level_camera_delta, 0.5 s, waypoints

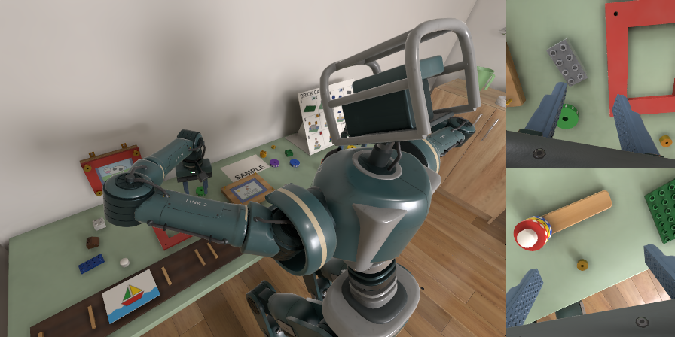R 450 590 880, 0 100 0, 95 1 31, 110. L -167 625 623, 0 100 -1, -95 0 -30, 51. Base. Camera 726, 3 64 77, 100 -5 0

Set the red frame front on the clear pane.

R500500500 L459538478499464501497 B500500500
